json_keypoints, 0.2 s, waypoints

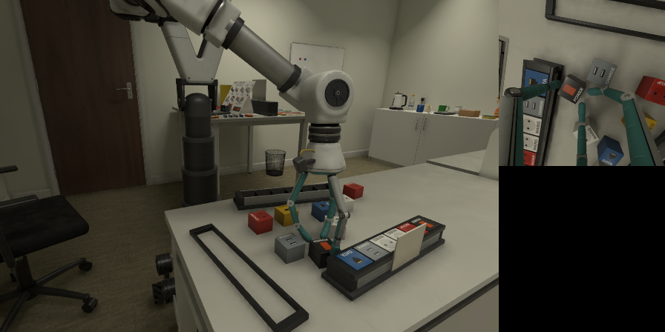R 606 81 37, 9 -1 -100, -98 17 -9, 50, tips 0 -54 199, 17 10 199, -17 10 200. Camera 964 -264 337, -85 43 -29, 44 90 2
{"arm": {"points": [595.4, 82.5, 156.2, 640.0, 75.3, 39.7, 571.5, 87.5, 33.7], "thumb": [0.0, -54.1, 199.4], "index": [17.3, 10.1, 199.3], "middle": [-17.2, 10.0, 199.7]}}

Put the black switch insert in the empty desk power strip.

{"arm": {"points": [589.3, 83.3, 156.1, 633.8, 76.1, 39.5, 565.5, 88.3, 33.5], "thumb": [0.0, -53.8, 199.4], "index": [17.4, 10.1, 199.3], "middle": [-17.0, 10.0, 199.8]}}
